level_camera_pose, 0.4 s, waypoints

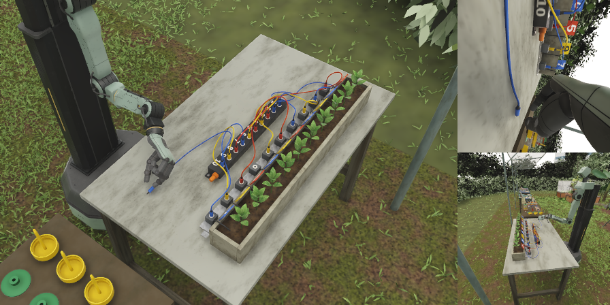R -278 1420 1030, -46 51 -73, 84 -2 -55, 7, tips 20 38 148, 21 75 150, 8 52 90, -13 48 80. Base. Camera 2270, 0 77 63, 100 0 0
R431855507454551427584498445007t500500500i500500500m500500500r500500500 B500500500

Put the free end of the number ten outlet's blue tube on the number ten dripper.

R431864506452560435580498439006
